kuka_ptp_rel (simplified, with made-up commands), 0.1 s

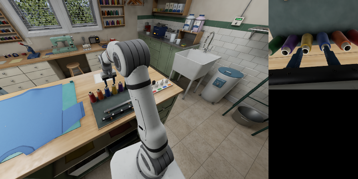R joints -11 25 92 0 57 1, 619 110 1055, 10 1 -100, -18 98 -1, 55. Torso joints 495. Base. Camera 2 122 1531, 69 -25 -68, -34 -94 0

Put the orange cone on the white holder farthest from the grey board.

PTP_REL {A1 -2.36, A2 0.82, A3 -1.20, A4 -0.27, A5 0.39, A6 2.49}
